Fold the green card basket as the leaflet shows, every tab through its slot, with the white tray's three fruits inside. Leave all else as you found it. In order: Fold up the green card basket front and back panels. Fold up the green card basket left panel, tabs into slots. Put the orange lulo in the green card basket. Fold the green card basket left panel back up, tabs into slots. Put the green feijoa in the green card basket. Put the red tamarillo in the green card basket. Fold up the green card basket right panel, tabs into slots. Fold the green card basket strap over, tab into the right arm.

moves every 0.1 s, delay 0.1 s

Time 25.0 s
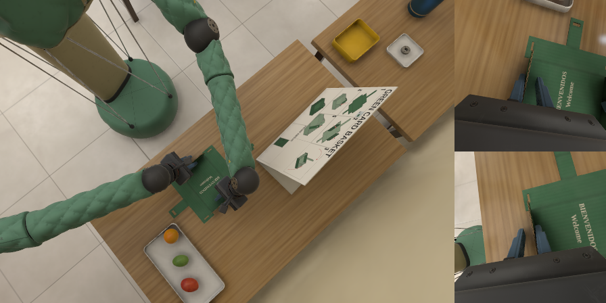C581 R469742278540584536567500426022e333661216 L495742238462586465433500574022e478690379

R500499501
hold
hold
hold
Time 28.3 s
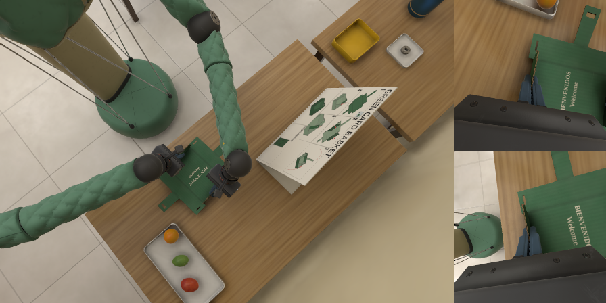C581 R458741284528591531573500432001e329663217 L488740246458578454427500568001e479701394

R503491505486500513500 L503486506485500514500
R504491505486500513500 L504487506485500514500
R504492505486500513500 L504489507485500515500e483515501
R504493505485500513500 L505489507485500514500e482514498
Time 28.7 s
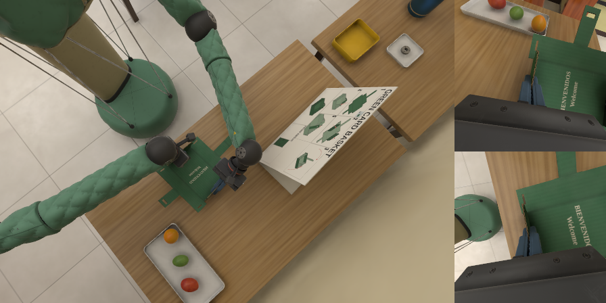C581 R460737285509599510573500432001e344664218 L490734248444557440427500568001e475708399

R504494506486500513500 L504490508485500514500
R504494506487500513500 L505490508486500514500
R501497503495500504500 L501496504495500505500
R497501500506499493500 L496503499506500495500
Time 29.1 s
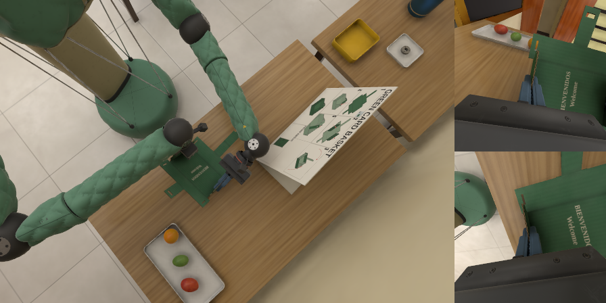C581 R462735287492599491573500431001e363664221 L492731251436535431427500568001e468714401

R494503496513500487500 L492506495512500489500
R494503496515500486500 L492507495514500487500
R496504497514500486500e462498494 L495508497514500487500
R497505498514500486500 L496509498514500487500
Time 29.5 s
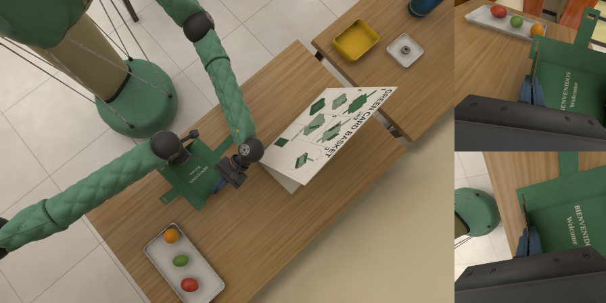C581 R459738285511599511573500432001e346663218 L490735248445558440426500568001e474708400

R498505498514500486500 L497509498514500487500e508481481
R497506498514500486500 L496509498514501487500
R497506498515500486500 L496510498514501486500
R497506499515500486500 L497510499514500486500
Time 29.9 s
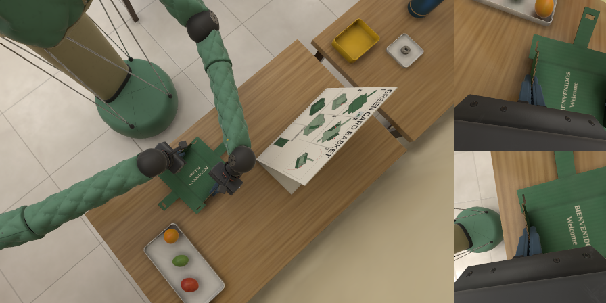C581 R458741284529590532573501432001e330663217 L488740246459579455427501568001e478701394

R499504500509501490500 L499506501510500491500
L500501501504500497523
L501499502501500499500
R500499501500500500500 L500498502
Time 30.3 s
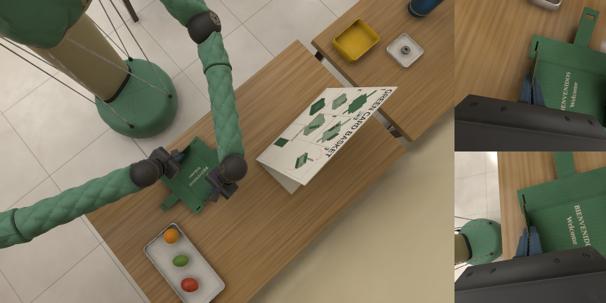C581 R458742283537584539573500432001e325663217 L488742246465586462426500568022e480698391

hold
L499497501
L504486506
L510472513500500500497
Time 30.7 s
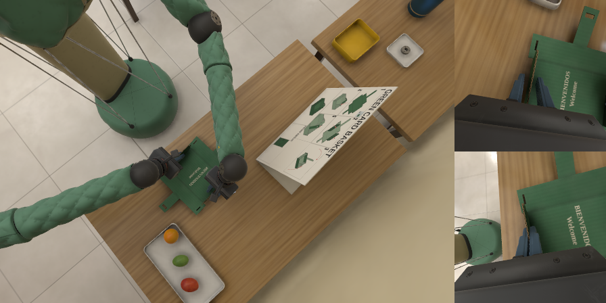C581 R458742283537584539573500432001e324663217 L489740247466586462427500568024e481697392

R500499502 L510469524501500499500
L506474534503500498491e513499520
L499485541504500497500e510504525
L493494547505500495495e510506531
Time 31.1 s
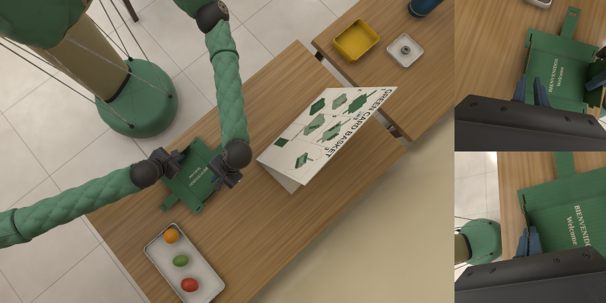C581 R458742283537584539573500432001e324663217 L491730260469588465426501568015e487697404

L490499551507501494500e510505533
L489501551507501494497e509505532
L488502551507500495500e508504533
L489502551507500495495e507503532
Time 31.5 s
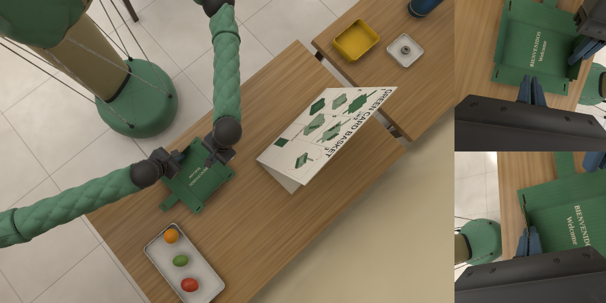C581 R458742283537584539573500432001e324663217 L487730282477594474426501568005e492700421

L489504547506501495500e505502529
L489510545506500495500e502504528
L489519534505500497500
L489527520
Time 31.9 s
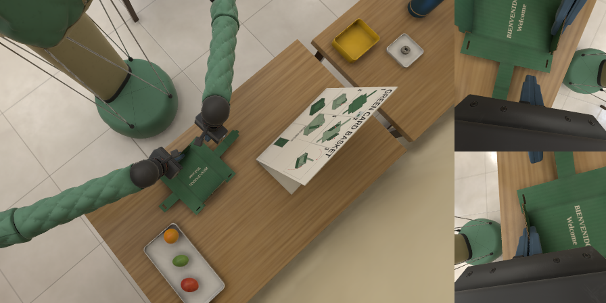C581 R458742283537584539573500432001e324663217 L482735300484597482427501568000e493702435

L493520509
L496508504
L499500501
hold
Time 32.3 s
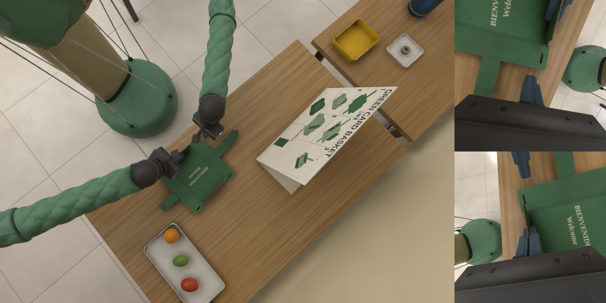C581 R458742283537584540573500432001e324663217 L480741302484597483427500568000e491704438

hold
hold
L499505499
L497511498
L496509497
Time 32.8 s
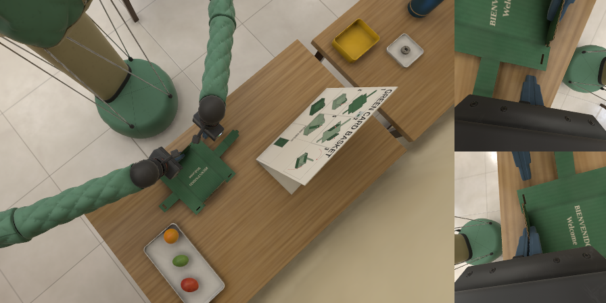C581 R458742283537584539573500432001e324663217 L480743302483597483427500568000e491704437

L496503497
L495500496
L494498495499500500500
L495495495496500503500
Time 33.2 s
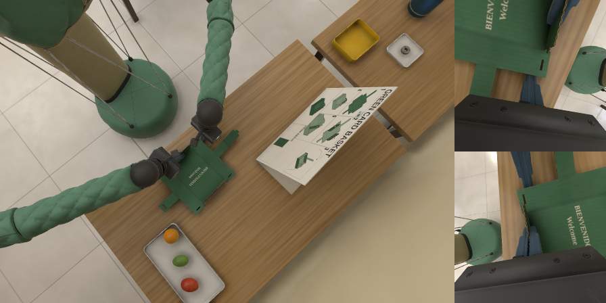C581 R458742283537584539573500432001e324663217 L478745299483597482427500568000e490705435

L495492496493500506500
L495491497491500508500
L495491497490500509500e489512508
L495492497490500509500
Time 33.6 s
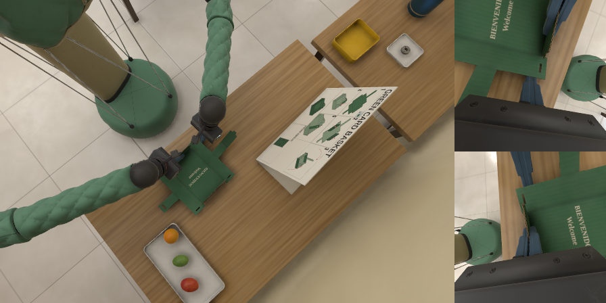C581 R458742283537584539573500432001e324663217 L476742298473592471427500568000e487709439

L494492496490500509500
L494492495490500509500
L494493495490500510500
L494494495490500510500
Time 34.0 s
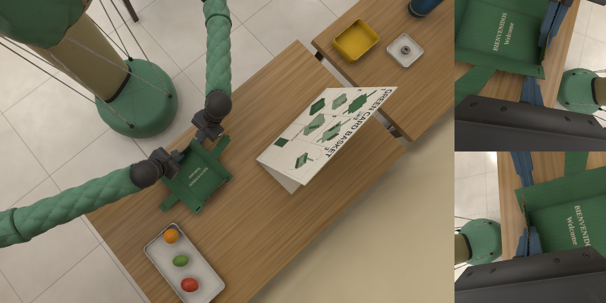C581 R458742283537584539573500432001e324663217 L474739295461582458427500568000e483713443

L493495495490499509500
L493495494490499508500
L493496494492500507500
L494497495494500505500
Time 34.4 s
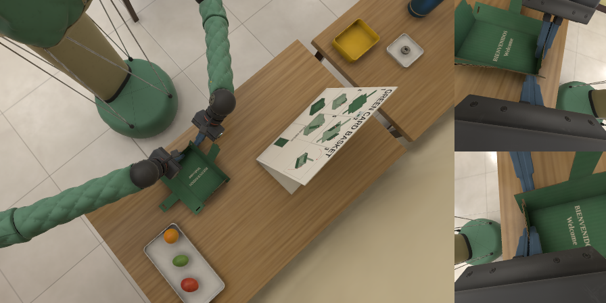C581 R458742283537584539573500432001e324663217 L472737292452570447426500568000e478718445

L494498496497500503500
L495498496
L495498496
L496498497
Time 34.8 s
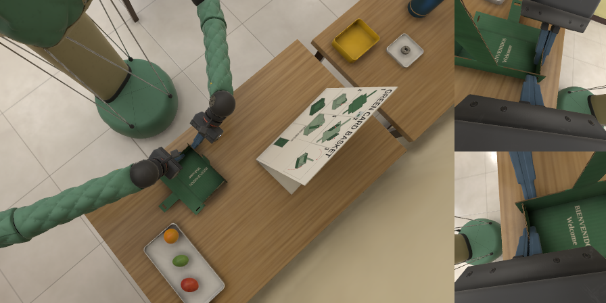C581 R458742283537584539573500432001e324663217 L470737290450567446426500568000e476719444

L496498497
L496499498
L497499500
L501499504
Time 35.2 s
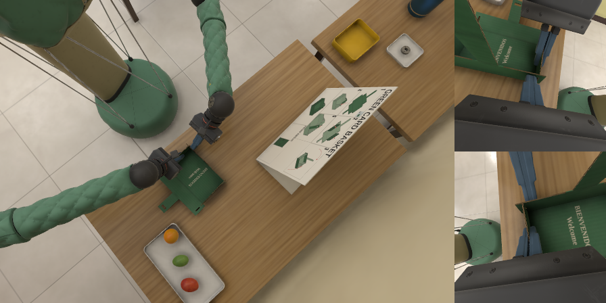C581 R458742283537584539573500432001e324663217 L469737290450568446426500568000e476719443

L505499508
L509499512
L510498512
L507498508
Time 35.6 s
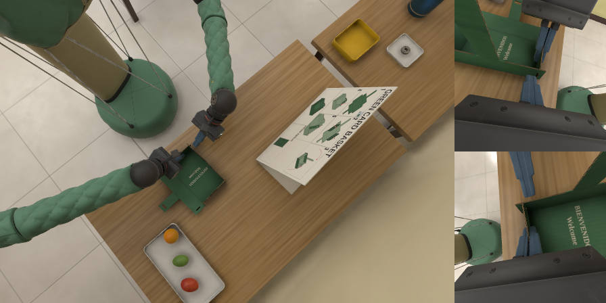C581 R458742283537584539573500432001e324663217 L472737294450567445426500568000e477718447

hold
hold
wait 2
L500499502
hold
